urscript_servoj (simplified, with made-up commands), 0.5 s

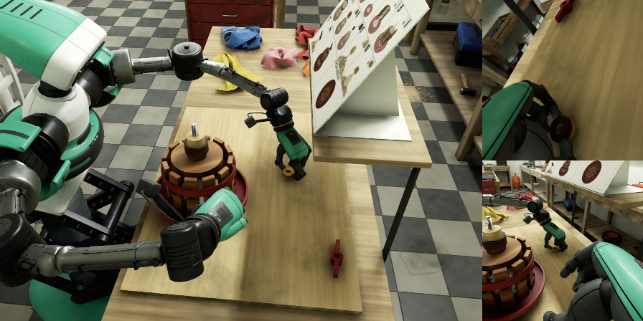R joints 127 64 -96 61 151 -92 -29, 537 -330 241, -31 53 -79, 68 70 20, 32, tips 15 14 124, 15 79 126, 6 44 74, -10 41 66, -21 39 60. L joints 106 21 -94 59 102 -53 -8, 694 27 15, -5 -4 -100, -71 70 1, 17, tips 17 -24 106, 17 -69 107, 6 -44 65, -10 -41 58, -21 -41 52. Torso joints 152. Base. Camera 658 -841 826, -9 75 -66, 99 11 -1
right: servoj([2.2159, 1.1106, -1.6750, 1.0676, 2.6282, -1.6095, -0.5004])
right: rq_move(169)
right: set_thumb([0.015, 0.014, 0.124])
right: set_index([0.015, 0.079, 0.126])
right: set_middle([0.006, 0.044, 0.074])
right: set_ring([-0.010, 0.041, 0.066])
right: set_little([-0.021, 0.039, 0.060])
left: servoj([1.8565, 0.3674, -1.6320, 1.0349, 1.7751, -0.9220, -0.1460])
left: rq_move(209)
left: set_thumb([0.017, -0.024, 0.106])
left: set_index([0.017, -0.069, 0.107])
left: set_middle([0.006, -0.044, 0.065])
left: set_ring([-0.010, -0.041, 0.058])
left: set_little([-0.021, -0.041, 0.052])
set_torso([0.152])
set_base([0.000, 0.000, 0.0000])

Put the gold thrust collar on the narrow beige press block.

right: servoj([2.2120, 1.1119, -1.6764, 1.0693, 2.6288, -1.6073, -0.5033])
right: set_thumb([0.015, 0.013, 0.124])
right: set_ring([-0.010, 0.041, 0.065])
right: set_little([-0.021, 0.038, 0.059])
left: servoj([1.9725, 0.3929, -1.6067, 1.1245, 1.8214, -1.0248, -0.1140])
left: rq_move(249)
left: set_thumb([0.017, -0.026, 0.105])
left: set_index([0.017, -0.065, 0.106])
left: set_middle([0.006, -0.045, 0.065])
left: set_little([-0.021, -0.041, 0.053])
set_torso([0.153])
set_base([0.000, 0.000, 0.0003])
